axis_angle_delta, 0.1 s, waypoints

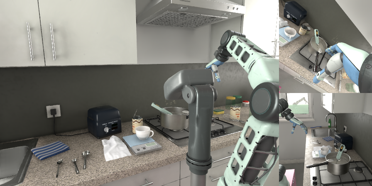R 523 -248 385, 0 0 -100, 100 0 0, 81, tips 13 -10 103, 18 89 104, 3 90 105, -11 90 102, -24 88 86. Camera -149 465 468, 90 -39 -16, -40 -91 -3

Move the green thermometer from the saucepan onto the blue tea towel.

position: 0.6 0.1 -0.3; gripper: 7.4; thumb: 0.0 0.9 0.1; index: 0.0 -0.9 0.1; middle: 0.0 -0.9 0.0; ring: 0.0 -0.9 0.0; little: 0.0 -0.7 0.4
